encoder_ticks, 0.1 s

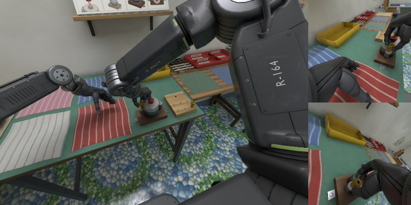R joints 133 11 -132 111 -85 76 -45, 486 -94 109, 0 0 -100, 64 -77 0, 24, tips 12 20 104, 20 55 105, 6 58 105, -8 36 47, -18 34 43. L joints 90 34 -90 81 113 -64 15, 536 51 84, -52 -23 -83, -72 63 28, 81, tips 13 10 103, 18 -89 104, 3 -90 105, -11 -90 102, -24 -88 86. Torso joints 595. Base. Head -20 45. Camera 131 -27 467, 66 -24 -71, -34 -94 0
3560,2177,546,3309,1080,2915,1538,24,12,20,104,20,55,105,6,58,105,-8,36,47,-18,34,43,3068,2433,1026,2973,3339,1316,2217,81,13,10,103,18,-89,104,3,-90,105,-11,-90,102,-24,-88,86,595,0,0,2048,1820,2559

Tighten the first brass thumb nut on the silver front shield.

3564,2179,548,3310,1083,2917,1535,25,12,19,104,20,57,105,6,58,105,-8,35,51,-18,33,47,3068,2433,1026,2973,3339,1316,2218,81,13,10,103,18,-89,104,3,-90,105,-11,-90,102,-24,-88,86,595,0,0,2048,1821,2558
